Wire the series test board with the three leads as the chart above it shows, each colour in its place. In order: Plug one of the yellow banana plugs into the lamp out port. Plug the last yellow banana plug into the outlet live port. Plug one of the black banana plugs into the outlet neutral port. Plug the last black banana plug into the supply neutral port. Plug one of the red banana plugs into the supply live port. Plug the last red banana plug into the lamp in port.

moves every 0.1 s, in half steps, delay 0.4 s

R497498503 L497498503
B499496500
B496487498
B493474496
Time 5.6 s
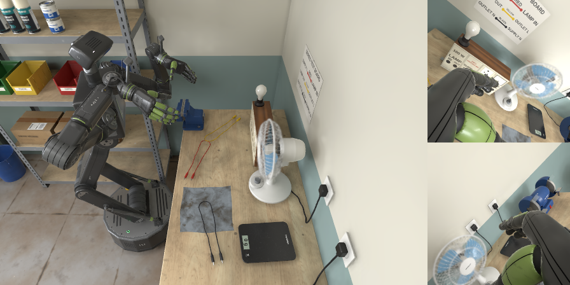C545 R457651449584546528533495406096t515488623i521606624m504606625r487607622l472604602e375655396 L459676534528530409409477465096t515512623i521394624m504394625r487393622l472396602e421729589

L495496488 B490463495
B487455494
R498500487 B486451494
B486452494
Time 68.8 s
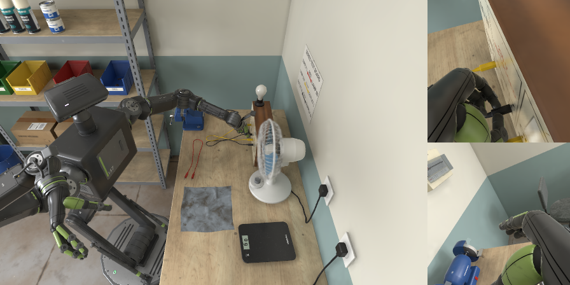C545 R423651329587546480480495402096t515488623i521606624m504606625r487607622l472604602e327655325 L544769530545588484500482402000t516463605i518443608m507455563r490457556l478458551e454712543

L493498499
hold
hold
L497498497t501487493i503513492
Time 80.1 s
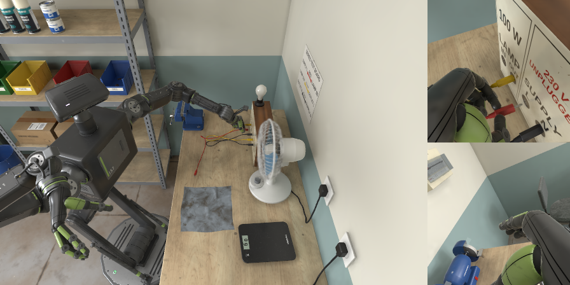C545 R424651328586546480480495402096t515488623i521606624m504606625r487607622l472604602e327655325 L538769540545586478490481402001t517466606i519443608m506456564r490457556l478459551e445707553

L507498501t501495498i501505498
L506498500500500500500t501494497i501506497m500499499
Lt501493497i501507497
Lt501492496i502508495
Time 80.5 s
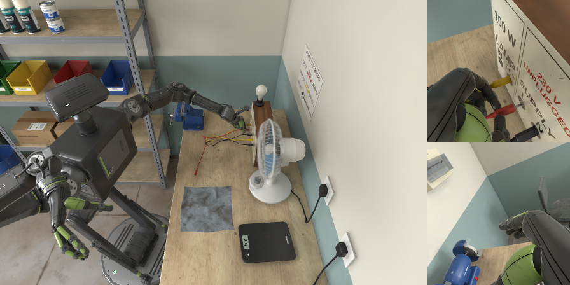C545 R424651328586546480480495402096t515488623i521606624m504606625r487607622l472604602e327655325 L539769540546586478490481402001t517466606i519443608m506456564r490457556l478459551e445708552

Lt501491496i502509495
Lt501488494i502512493
L503500497t502481489i503518488m500501501
L505498497t502477485i503523482
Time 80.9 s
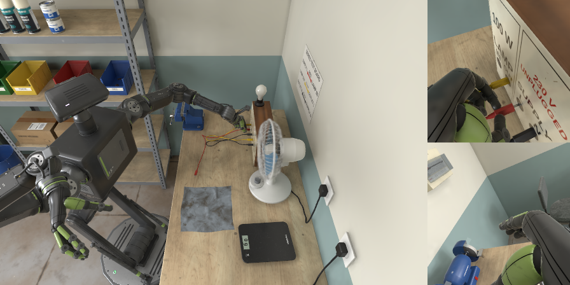C545 R424651328586546480480495402096t515488623i521606624m504606625r487607622l472604602e327655325 L540769540546586479491481402001t518465606i518443608m506455563r490457556l478459551e446708552

L511498496498502499500i501523481
L508500494t504477485i504524480m500500499
L505500494i505524481
L508500494
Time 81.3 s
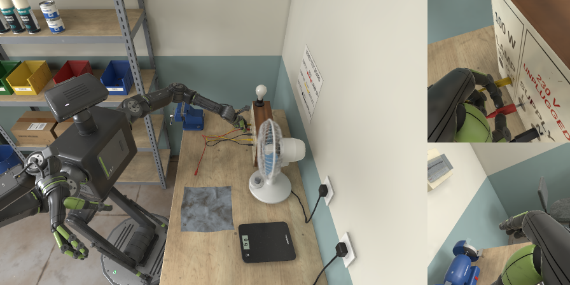C545 R424651328586546480480495402096t515488623i521606624m504606625r487607622l472604602e327655325 L540769540546587479491481402000t518464606i521443609m506455563r490457556l478459551e446708552

L511498494
L512498492
L515498492
L519498493
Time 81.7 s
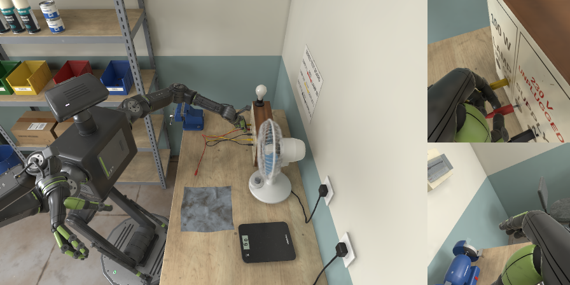C545 R424651328586546480480495402096t515488623i521606624m504606625r487607622l472604602e327655325 L541769540546586479491481402000t516464606i518443609m506455563r490457556l478459551e446708551

L523498491
L528498492
L531500492
hold
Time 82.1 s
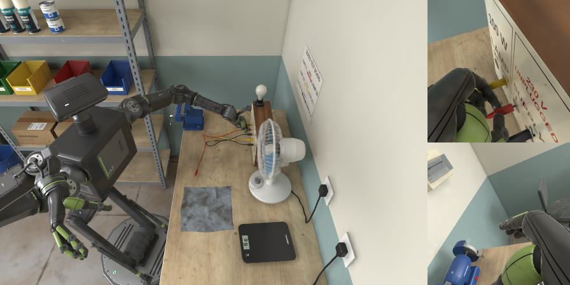C545 R423651328587546480480495402096t515488623i521606624m504606625r487607622l472604602e327655325 L542769540546587480492481402000t517464606i518443609m506455563r490457556l478459551e447709550

L514500496
L503500497
L496500499
L493502499
